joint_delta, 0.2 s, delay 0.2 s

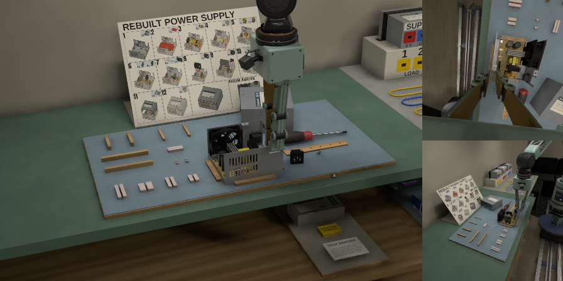R joints -5 49 74 0 57 -24, 964 79 111, 0 0 -100, 48 -88 0, 19. Torso joints 67. Base. Camera 802 1435 816, 20 -86 -46, -98 -21 -3

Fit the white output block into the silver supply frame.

R500504503500493500494 B500500500
